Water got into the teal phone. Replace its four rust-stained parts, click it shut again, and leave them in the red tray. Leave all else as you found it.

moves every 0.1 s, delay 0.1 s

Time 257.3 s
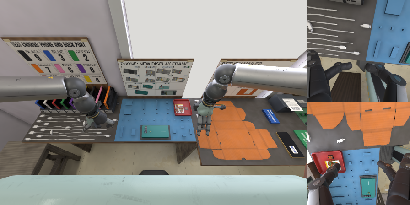C554 R562650332500600500500501400092t500444645i523603629m500554647r477603629e620551296 L428656318500600500600500505028t500524629i523401632m500478631r477397629e372547289 E500554

done
